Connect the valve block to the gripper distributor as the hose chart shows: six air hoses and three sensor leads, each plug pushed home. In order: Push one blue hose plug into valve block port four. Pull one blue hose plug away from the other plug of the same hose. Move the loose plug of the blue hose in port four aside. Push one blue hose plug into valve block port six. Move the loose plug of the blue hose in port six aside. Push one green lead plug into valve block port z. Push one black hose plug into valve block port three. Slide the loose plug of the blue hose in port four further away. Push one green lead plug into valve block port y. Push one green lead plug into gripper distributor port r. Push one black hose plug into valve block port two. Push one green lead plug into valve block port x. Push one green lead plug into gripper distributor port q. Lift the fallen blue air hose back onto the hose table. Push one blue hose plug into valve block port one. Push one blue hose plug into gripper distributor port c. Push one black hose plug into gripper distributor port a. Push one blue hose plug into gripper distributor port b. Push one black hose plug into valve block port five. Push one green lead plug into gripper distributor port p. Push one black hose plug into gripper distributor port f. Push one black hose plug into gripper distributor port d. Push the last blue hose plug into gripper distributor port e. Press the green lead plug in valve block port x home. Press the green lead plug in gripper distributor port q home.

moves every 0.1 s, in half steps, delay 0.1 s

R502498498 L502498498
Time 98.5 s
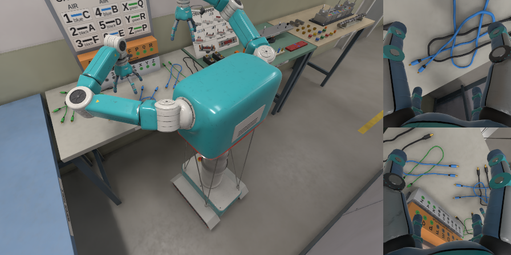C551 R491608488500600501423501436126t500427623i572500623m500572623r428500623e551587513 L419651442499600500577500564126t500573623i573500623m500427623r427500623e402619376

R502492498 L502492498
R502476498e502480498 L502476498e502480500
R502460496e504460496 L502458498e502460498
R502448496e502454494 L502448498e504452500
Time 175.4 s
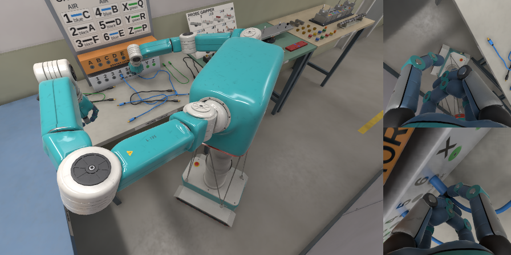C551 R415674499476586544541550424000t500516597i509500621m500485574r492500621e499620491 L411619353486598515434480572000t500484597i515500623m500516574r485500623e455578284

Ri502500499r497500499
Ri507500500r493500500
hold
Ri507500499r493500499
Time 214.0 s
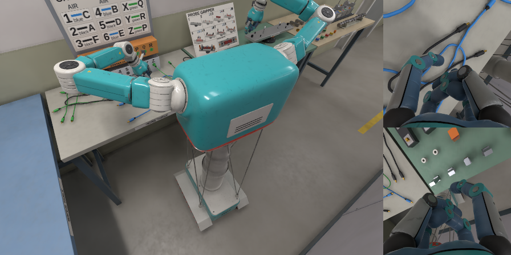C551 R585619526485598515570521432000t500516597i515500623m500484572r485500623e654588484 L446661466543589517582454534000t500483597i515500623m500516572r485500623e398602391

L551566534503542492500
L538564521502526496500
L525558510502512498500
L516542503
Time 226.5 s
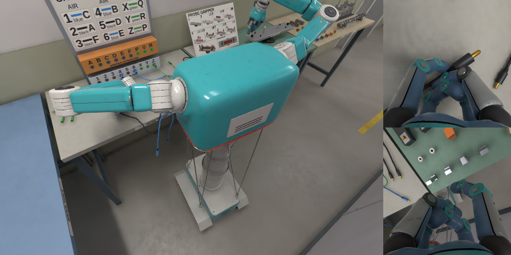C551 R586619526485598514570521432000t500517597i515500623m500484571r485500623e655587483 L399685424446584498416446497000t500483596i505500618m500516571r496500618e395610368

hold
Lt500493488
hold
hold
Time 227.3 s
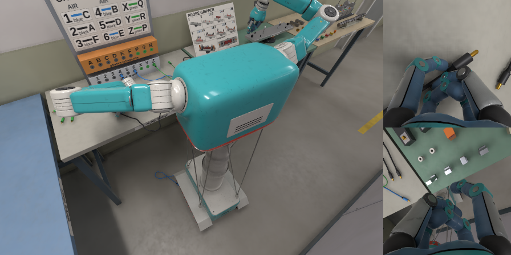C551 R586619526485598514570521432000t500517597i515500623m500484571r485500623e655587483 L399685424446584498416446497000t500483596i511500622m500515571r489500622e395610368

Lt500494489i505500502r493500502
Li506500502r492500502
Li507500502r492500502
Li507500502
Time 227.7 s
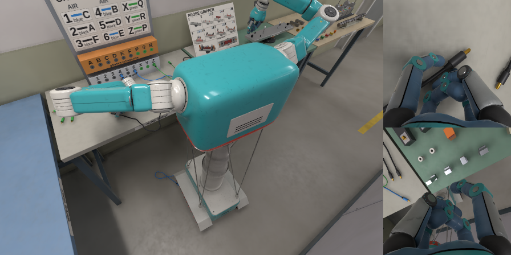C551 R586619526485598514570521432000t500516597i515500623m500484571r485500623e655587483 L399685424445584498416445497000t500483597i514500623m500516571r484500623e395610368

Lr496500502
Li503500501r501500501
hold
Lt500493489i495500499r505500499
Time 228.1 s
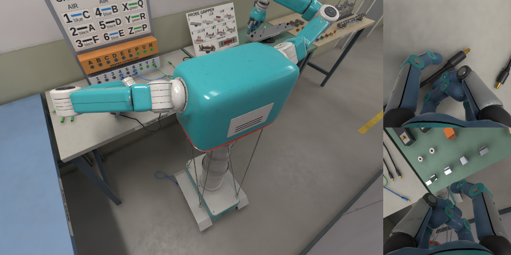C551 R586619526485598514570521432000t500517597i515500623m500484571r485500623e655587483 L399684424445584498416445497000t500483596i518500624m500516571r481500624e395610368

L500500496i492500498r508500497
L506490498i489500497r510500496
L514476499500502500500i491500497
L522454498500510498500i500500499r499500500
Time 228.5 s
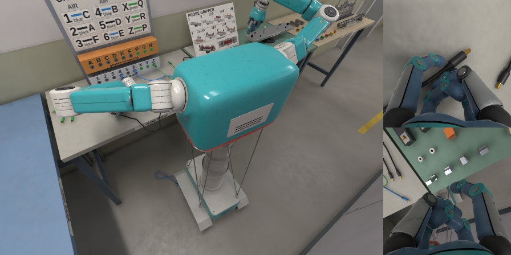C551 R586619526485598514570521432000t500517597i515500623m500484571r485500623e655587483 L399684424446584498416446497000t500483597i512500622m500516571r488500622e395610368

L526438496500520496500i505500501r496500502
L518456497500516498500i506500502r495500502
hold
Li502500501r498500501
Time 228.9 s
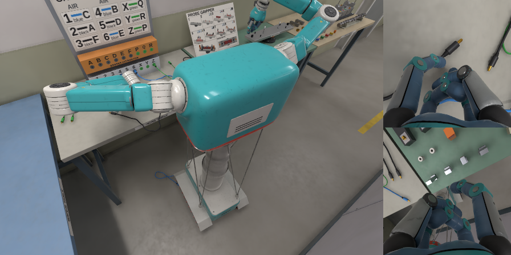C551 R586619526485598514570521432000t500516597i515500623m500484571r485500623e655587483 L404674423447585504416447506000t500483597i513500622m500516571r487500623e395604365

L500498500
L506482494500516498500r499500500
L513462485500538494500i501500500
L507484485500536494500
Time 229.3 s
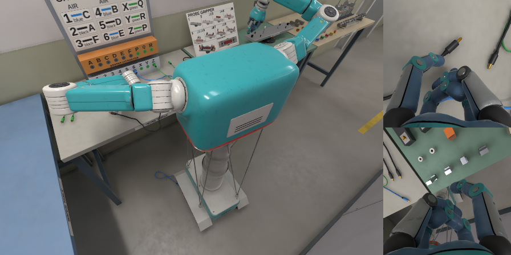C551 R586620526485598514570521432000t500517597i515500623m500484571r485500623e655587483 L404673423448585506416447510000t500483597i514500623m500515571r486500623e395603364

L495530492500522496500
L488548499
L490538501
L496518500
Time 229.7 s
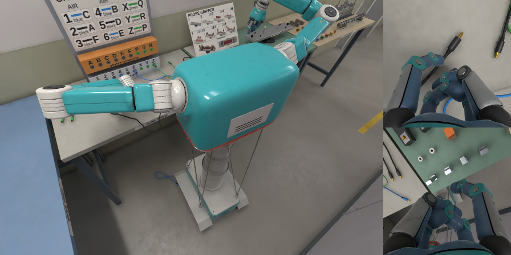C551 R586619526485598514570521432000t500516597i515500623m500484571r485500623e655587483 L404677422452587515417450526000t500483597i515500623m500516571r485500623e396601358

hold
L500498500
hold
hold
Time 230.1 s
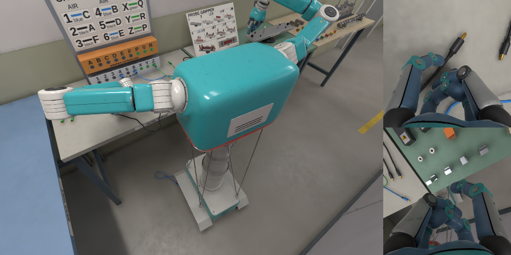C551 R586619526485598514570521432000t500517597i515500623m500484571r485500623e655587483 L404679422452587515417450526000t500483596i515500623m500515571r485500623e396602358

hold
L494502500500498500500
L490508505500494500500
L489514507500492500500
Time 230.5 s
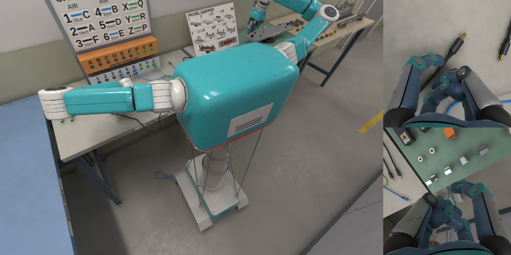C551 R586619526485598514570521432000t500517597i515500623m500484571r485500623e655587483 L403679422452587515417450525000t500483597i515500623m500515571r485500623e396602358

L487516507500490500500
L486516503
L488518501500496500500
L492518501
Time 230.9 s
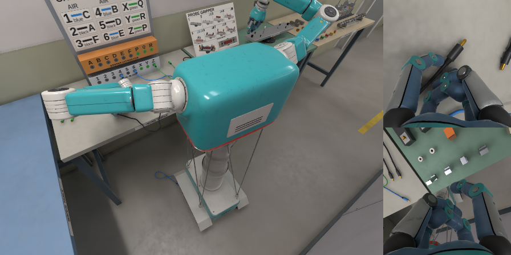C551 R586619526485598514570521432000t500516597i515500623m500484571r485500623e655587483 L400683424451587512416450520000t500483597i515500623m500516570r485500623e396605360

L492514501
Li501500501
Li502500503r497500503
L498510498r496500504
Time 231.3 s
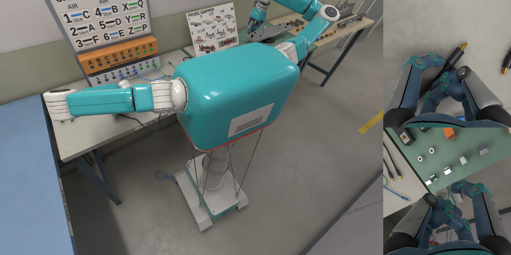C551 R586619526485598514570521432000t500517597i515500623m500484571r485500623e655587483 L399685424451586512416450519000t500483597i514500622m500515571r487500622e396606361

hold
Li493500500r507500500
Li488500496r512500495
hold
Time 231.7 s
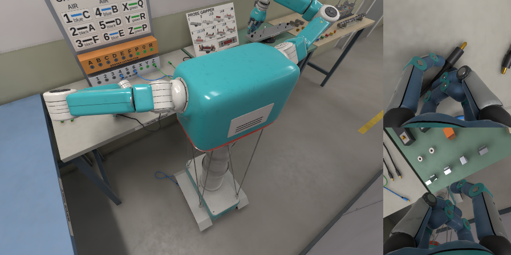C551 R586619526485598514570521432000t500517597i515500623m500484571r485500623e655587483 L399685424451586512416449519000t500483597i513500623m500516571r488500623e396606361

Li496500498r506500497
Li498500499r504500498
Li499499500r503499499
Lr502499500
